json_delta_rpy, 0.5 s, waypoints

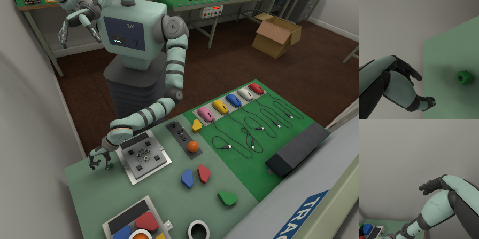R 380 2 460, 68 51 -53, 60 -80 0, 81, tips 13 -10 103, 18 89 104, 3 90 105. L 622 75 69, 52 12 -85, -23 97 0, 24, tips 13 -14 104, 13 -65 105, 5 -37 62. Base. Camera 829 383 742, -63 -5 -78, -20 98 9

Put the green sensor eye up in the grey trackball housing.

{"right": {"position": {"x": 0.2, "y": 0.3, "z": 0.0}, "rotation": {"roll": -0.1, "pitch": 0.0, "yaw": 0.0}}, "left": {"position": {"x": -12.6, "y": 3.6, "z": -11.1}, "rotation": {"roll": -0.5, "pitch": 0.6, "yaw": -0.2}, "thumb": {"thumb_x": -0.7, "thumb_y": 0.2, "thumb_z": 0.1}, "index": {"index_x": -0.3, "index_y": 0.0, "index_z": -0.2}, "middle": {"middle_x": 0.0, "middle_y": 0.2, "middle_z": 0.5}}, "base": {"forward": 0.1, "left": 0.0, "turn_left": 0.0}}
